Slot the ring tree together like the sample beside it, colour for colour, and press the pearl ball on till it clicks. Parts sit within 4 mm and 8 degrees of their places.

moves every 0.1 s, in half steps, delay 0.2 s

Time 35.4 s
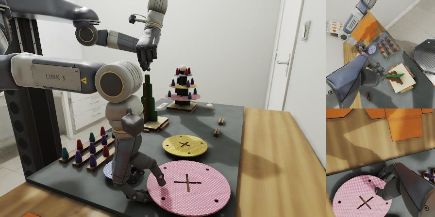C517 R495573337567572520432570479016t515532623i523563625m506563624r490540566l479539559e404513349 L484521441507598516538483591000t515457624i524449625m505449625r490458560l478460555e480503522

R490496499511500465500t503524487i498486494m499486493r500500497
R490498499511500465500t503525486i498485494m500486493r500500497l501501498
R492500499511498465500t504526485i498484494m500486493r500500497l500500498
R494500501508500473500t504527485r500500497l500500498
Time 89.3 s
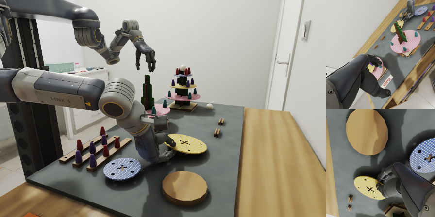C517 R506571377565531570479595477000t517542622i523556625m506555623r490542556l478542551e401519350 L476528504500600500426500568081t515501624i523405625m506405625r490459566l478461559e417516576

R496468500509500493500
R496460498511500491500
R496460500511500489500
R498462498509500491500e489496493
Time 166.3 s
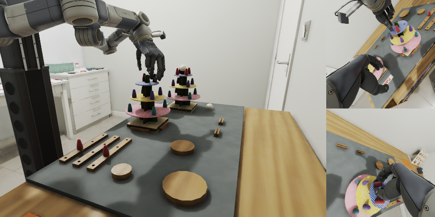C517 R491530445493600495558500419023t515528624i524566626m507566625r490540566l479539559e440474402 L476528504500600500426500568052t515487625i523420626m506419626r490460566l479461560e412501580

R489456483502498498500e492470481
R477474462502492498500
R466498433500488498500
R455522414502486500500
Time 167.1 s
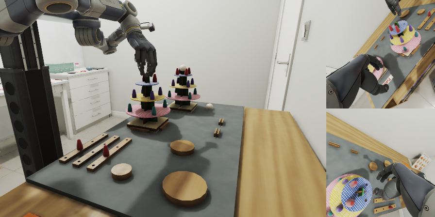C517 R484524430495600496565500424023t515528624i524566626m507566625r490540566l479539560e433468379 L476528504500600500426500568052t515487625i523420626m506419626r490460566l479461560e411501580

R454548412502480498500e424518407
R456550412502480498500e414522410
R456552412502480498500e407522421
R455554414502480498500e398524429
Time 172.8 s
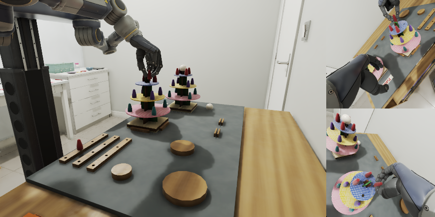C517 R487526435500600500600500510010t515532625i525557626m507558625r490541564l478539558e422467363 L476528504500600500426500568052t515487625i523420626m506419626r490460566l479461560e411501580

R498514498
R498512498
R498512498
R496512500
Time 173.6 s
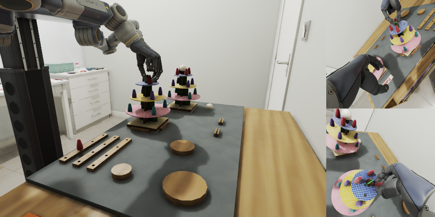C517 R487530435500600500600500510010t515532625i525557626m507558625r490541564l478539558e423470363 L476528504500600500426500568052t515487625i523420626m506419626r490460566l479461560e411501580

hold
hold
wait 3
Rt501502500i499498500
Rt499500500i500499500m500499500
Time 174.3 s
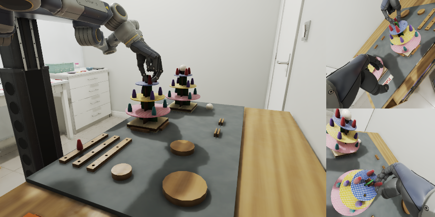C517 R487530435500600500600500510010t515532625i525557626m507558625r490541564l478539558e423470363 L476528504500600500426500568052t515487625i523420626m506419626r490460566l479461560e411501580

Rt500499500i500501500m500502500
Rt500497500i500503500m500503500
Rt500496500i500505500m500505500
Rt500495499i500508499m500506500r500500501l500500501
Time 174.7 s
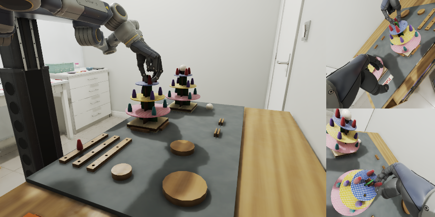C517 R487530435500600500600500510011t514531625i525557626m507558625r490541564l478539558e423470363 L476528504500600500426500568052t515487625i523420626m506419626r490460566l479461560e411501580

Rt501498499i499506499
Rr500500502
Rl501500501
Rt500501500r500499501
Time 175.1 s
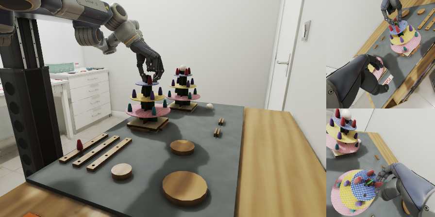C517 R487530435500600500600500510023t514527624i524565625m507565625r490541565l478539558e423470363 L476528504500600500426500568052t515487625i523420626m506419626r490460566l479461560e411501580

R496486498
R496464498
R492452495500502500500e492476501
R487456489500506500500e486472497
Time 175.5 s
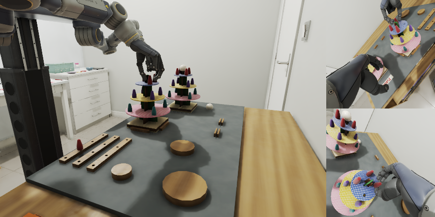C517 R487528435500600500600500510023t515528624i524566625m507566625r491540566l479539559e423470363 L476528504500600500426500568052t515487625i523420626m506419626r490460566l479461560e411501580

R470474475500510500500e477478486
R450498455500516500500e463486469
R435522440500520500500e452492458
R428536433500524500500e450500457
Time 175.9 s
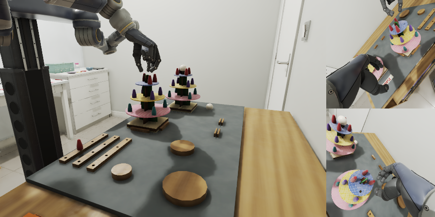C517 R483521431500600500600500504023t515528624i524566625m507566625r491540566l479539559e419464361 L476528504500600500426500568052t515487625i523420626m506419626r490460566l479461560e411501580

R427546435500528500500
R429550438500530502500e460536458
R429550438500530502500e459542460
R431552438498530500500e457530464
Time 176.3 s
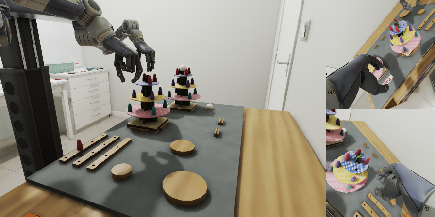C517 R468529417500600500599500484023t515528624i524566625m507566625r491540566l479539559e408464352 L476528504500600500426500568052t515487625i523420626m506419626r490460566l479461560e411501580

R431554438498532500500e458520472
R431554440500532500500e454522472
R431556440500530502500e452524474
R433558440500528502500e450528478
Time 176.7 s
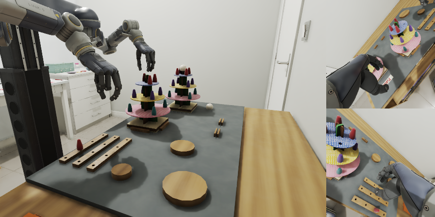C517 R453541403500600500592500462023t515528624i524566625m507566625r491540566l479539559e399472344 L476528504500600500426500568052t515487625i523420626m506419626r490460566l479461560e411501580

R437562442498526500500e452532480
R442564449498524500500e454538480
R455558462500518502500e465536487
R474550478500510502500e484532495
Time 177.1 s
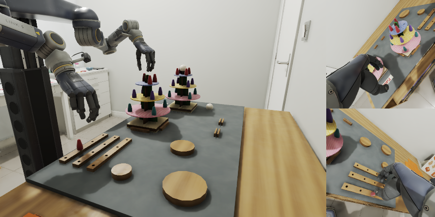C517 R440554390500600500582500443023t515528624i524566625m507566625r491540566l479539559e387478338 L476528504500600500426500568052t515487625i523420626m506419626r490460566l479461560e411501580

R489536491498504500500e498524496
R496516498498502500500e506512501
hold
R498498502
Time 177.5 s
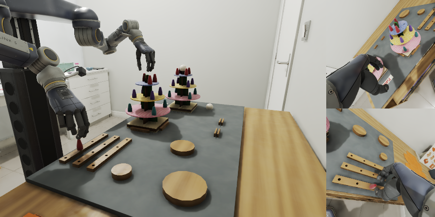C517 R435564386500600500578500438023t515528624i524566625m507566625r491540566l479539559e383485336 L476528504500600500426500568052t515487625i523420626m506419626r490460566l479461560e412501580

hold
R498506502
R500518502502500500500
R500526502
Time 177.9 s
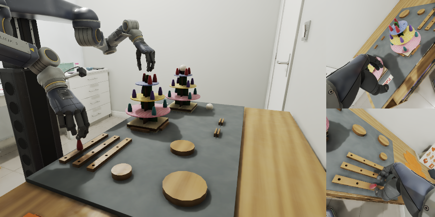C517 R435564386500600499578500437023t515528624i524566625m507566625r491540566l479539559e383485336 L476528504500600500426500568052t515487625i523420626m506419626r490460566l479461560e412501580

R500530500
R498528500t500504500i500496500m499495500
R498522500500500498500e506512503
R498514500t500504500i500496500m500495500
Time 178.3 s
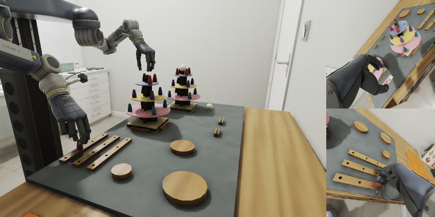C517 R435570386499600500578501437023t515528624i524566625m507566625r491540566l479539559e384490336 L476528504500600500426500568052t515487625i523420626m506419626r490460566l479461560e412501580

Rt500504500i500495500m500495500
Rm500495500
Rt500499500i500495500m500499500
Ri500495500
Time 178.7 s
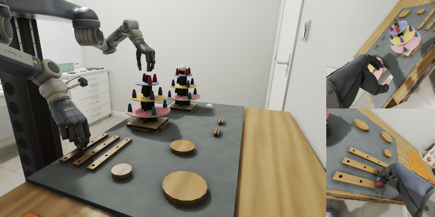C517 R435573386500600500578500437012t515533624i524560625m506559626r491540566l479539559e385491337 L476528504500600500426500568052t515487625i523420626m506419626r490460566l479461560e411501580

R498500500
Rt500504499i499500499m500497499r500500499
Rr500501498l500500499
hold
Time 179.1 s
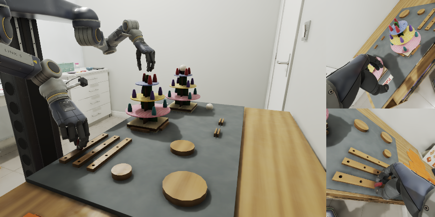C517 R435573386500600500578500437012t515531624i524557626m506559626r491540566l479539559e385491337 L476528504500600500426500568052t515487625i523420626m506419626r490460566l479461560e411501580

R498500502t500503500m500499500l500500498
hold
Rr499500499
hold
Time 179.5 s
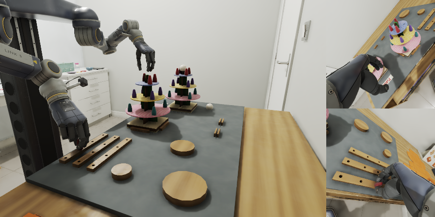C517 R435573386500600500578500437011t515532624i523558625m506558626r491541564l479539558e385492337 L476528504500600500426500568052t515487625i523420626m506419626r490460566l479461560e411501580

hold
R498486502
R502468504500502500500
R513448517500508500500
R525438534500516500500e561496517
R538434550500520500500e592500532
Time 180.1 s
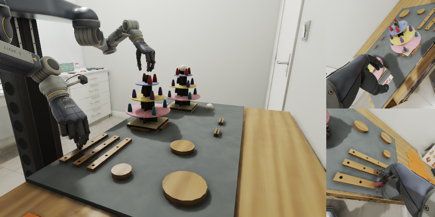C517 R435569387500600501578500437011t515532625i523558625m506558626r490541563l479539557e385490337 L476528504500600500426500568052t515487625i523420626m506419626r490460566l479461560e411501580

R547434558498524500500e608510548
R549436563498528500500e615490560
R547440564500528500500e610446576
R549440565500528500500e595416585
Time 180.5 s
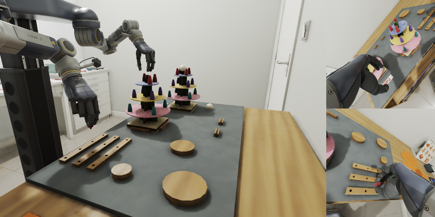C517 R442557395500600500570500428011t515532625i523558625m506558626r490541563l479539557e402490343 L476528504500600500426500568052t515487625i523420626m506419626r490460566l479461560e412501580

R549440565500530500500e576410589
R548440567500530500500e560412596
R550440567502530500500e546424594
R550444567502530500500e536440594
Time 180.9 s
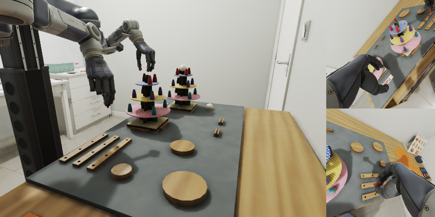C517 R454542411500600500550499413011t515532625i523558625m506558626r490541563l479539557e423475361 L476528504500600500426500568052t515487625i523420626m506419626r490460566l479461560e411501580

R550446567500528500500e530460587
R550448567500526500500e531484585
R551452565500524500500e527498581
R543468556502518500500e522504574
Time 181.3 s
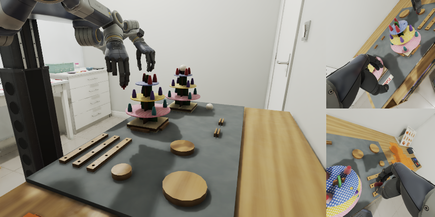C517 R466530426500600500529500404011t515532625i523558625m506558626r490541563l479539557e432462382 L476528504500600500426500568052t515487625i523420626m506419626r490460566l479461560e411501580

R532486543500512500500e513498561
R518506524500508498500e506494543
R505520508e502500518
R500516498
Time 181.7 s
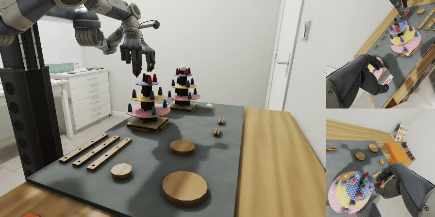C517 R475523439499600500515500401011t515532625i523558625m506558626r490541563l479539557e436461398 L476528504500600500426500568052t515487625i523420626m506419626r490460566l479461560e412501580

R498506498
hold
hold
R496506498
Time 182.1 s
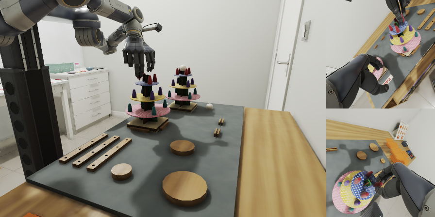C517 R477526440500600500513500401011t515532625i523558625m506558626r490541563l479539557e436461400 L476528504500600500426500568052t515487625i523420626m506419626r490460566l479461560e412501580

R494510495
R495512493
R496512496
R498512498
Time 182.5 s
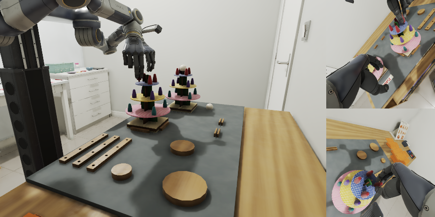C517 R476527439500600500513500401011t515532625i523558625m506558626r490541563l479539557e437462400 L476528504500600500426500568052t515487625i523420626m506419626r490460566l479461560e412501580

R498510500
R498506500
hold
hold
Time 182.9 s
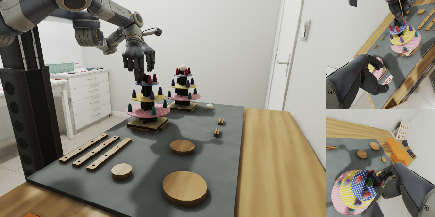C517 R477530439500600500513500401011t515532625i523558625m506558626r490541563l479539557e437464400 L476528504500600500426500568052t515487625i523420626m506419626r490460566l479461560e412501580

hold
hold
hold
R496498498
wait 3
Rt500501499
Rt499500500i500499500m500499500
Rt500498500i500502500m500502500
Rt500497500i500504500m500503500
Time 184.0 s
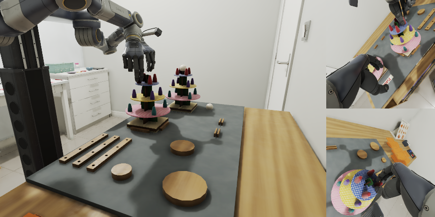C517 R476530439500600500513500401011t515532625i523558625m506558626r490541563l479539557e437464399 L476528504500600500426500568052t515487625i523420626m506419626r490460566l479461560e412501580

Rt500496500i500505500m500505500
Ri500505500m500507500r500500501l500500501
Rr500500502
Ri500502500m500502499l500500502
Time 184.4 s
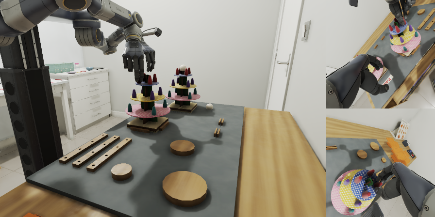C517 R476530439500600500513500401018t515529625i523562625m506561626r490541563l479539557e437464399 L476528504500600500426500568052t515487625i523420626m506419626r490460566l479461560e412501580

hold
Rr500500501
R498486498
R498462500
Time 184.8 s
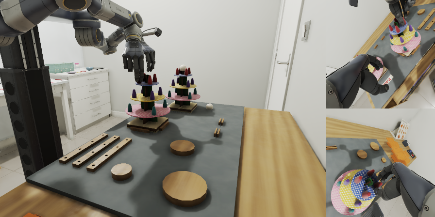C517 R476530439500600500513500401023t515527625i523565625m506566625r490541565l478539559e437464399 L476528504500600500426500568052t515487625i523420626m506419626r490460566l479461560e412501580

R493450493500498500500e488470495
R483456484500492500500e488474481
R469470467500484500500e486490451
R453482444500474500500e477500418
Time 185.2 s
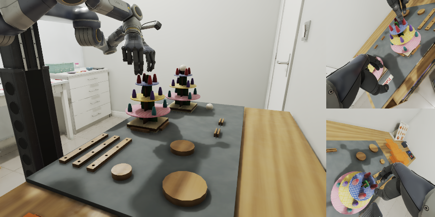C517 R476523438500600500515500401023t515527625i523565625m506566625r490541566l478539559e436460399 L476528504500600500426500568052t515487625i523420626m506419626r490460566l479461560e412501580

R444492429500466500500e469506401
R442500429500462500500e458502402
R444504435500462500500e452506409
R445506441500464500500e445508413
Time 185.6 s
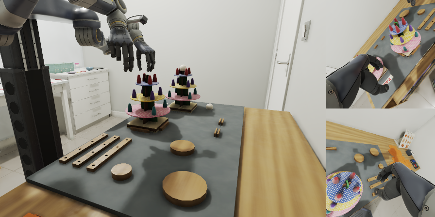C517 R466519426500600500535500406023t515527625i523565625m506566625r490541566l478539559e431459382 L476528504500600500426500568052t515487625i523420626m506419626r490460566l479461560e412501580

R447506441500464502500e437508416
R449508441500462502500e431518418
R451510441500462500500e425538415
R451510441500464500500e417556416
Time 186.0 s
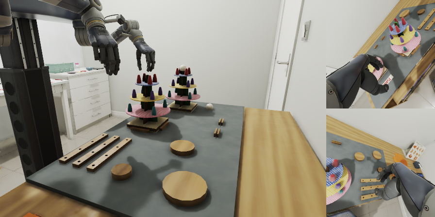C517 R455521413500600500560500420023t515527625i523565625m506566625r490541566l478539559e419460363 L476528504500600500426500568052t515487625i523420626m506419626r490460566l479461560e411501580

R451510441500464500500e398554423
R451510441500462500500e378556429
R449510441500462500500e359564439
R449510441500464500500e341562456
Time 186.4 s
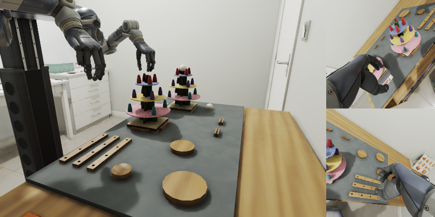C517 R445523400500600500580500440023t515527625i523565625m506566625r490541566l478539559e400470344 L476528504500600500426500568052t515487625i523420626m506419626r490460566l479461560e411501580

R447510439500464502500e333580477
R445510437500462502500e325592505
R444512433500462500500
R442510431498464498500
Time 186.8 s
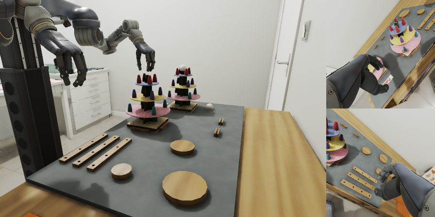C517 R434525387499600501594501465023t515527625i523565625m506566625r490541566l478539559e366485334 L476528504500600500426500568052t515487625i523420626m506419626r490460566l479461560e411501580

R446508435498468500500
R454508448498474500500
R471506467500482500500
R485504487
